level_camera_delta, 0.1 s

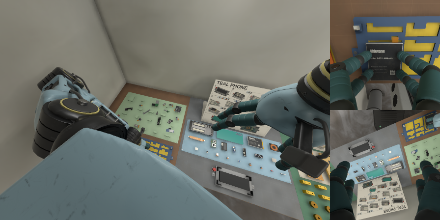R 181 230 79, 0 100 0, -80 0 60, 112, tips 19 -66 131, 19 66 131, -19 66 131, -19 -66 131. L -145 680 162, 1 100 1, 95 0 -30, 41, tips 19 28 131, 19 -30 131, -19 -29 131, -19 28 131. Base. Camera 717, 0 84 54, 100 0 0

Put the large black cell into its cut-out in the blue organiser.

R500500500500500500500 L500502498500500500485t500487497i500519495m500519495r500483495 B500500500
